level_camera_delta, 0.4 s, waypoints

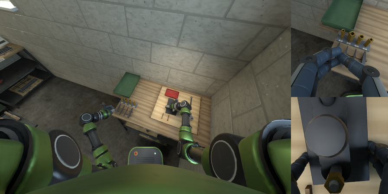R 279 929 432, 9 97 24, 95 -1 -31, 104, tips 0 -63 145, 12 57 147, -12 57 147. L -289 745 360, 7 67 74, 100 0 -9, 0, tips 0 3 144, 12 -4 146, -12 -4 146. Base. Head 0 58. Camera 964, 0 85 53, 100 0 0

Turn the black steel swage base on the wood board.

R545499482500481501485t500540500i500478501m500478501 L501500500500500500501t500499500i500500500m500500500 B500500500
